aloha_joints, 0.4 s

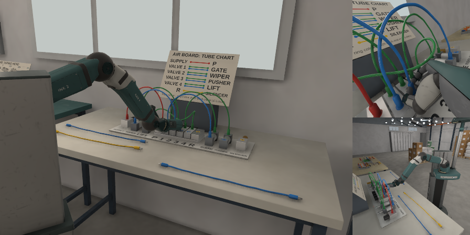R joints 69 64 77 -30 68, 378 -723 58, 76 -42 -50, -45 -89 6, 1, tips 20 35 105, 19 57 108, 7 45 62. Torso joints 648. Base. Camera -738 -60 502, 82 -49 -29, -51 -86 4
[1.203, 1.116, 1.351, -0.522, 1.188, 0.01, 0.020, 0.035, 0.105, 0.019, 0.057, 0.108, 0.007, 0.045, 0.062, 0.648, 0.000, 0.000, 0.000]

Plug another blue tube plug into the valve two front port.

[1.202, 1.110, 1.354, -0.517, 1.193, 0.00, 0.020, 0.052, 0.095, 0.022, 0.039, 0.097, 0.007, 0.046, 0.062, 0.648, 0.000, 0.000, 0.000]
